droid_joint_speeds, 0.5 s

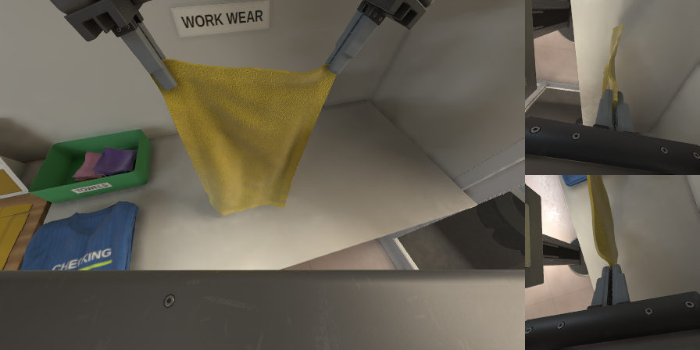R joints 145 32 -109 106 -54 55 -95, 433 -120 534, -7 42 -91, 99 17 0, 3. L joints 147 32 -99 115 -69 51 107, 387 142 533, 4 -24 -97, 98 17 0, 4. Torso joints 764. Base. Head 0 56. Camera 121 0 668, 56 0 -83, 0 -100 0

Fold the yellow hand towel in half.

[-0.08, -0.09, -0.09, -0.17, 0.00, -0.02, -0.15, 0.95, -0.04, -0.14, -0.21, -0.14, -0.07, -0.06, -0.24, 0.95, 0.000, 0.000, 0.000, 0.000, 0.00, 0.00]
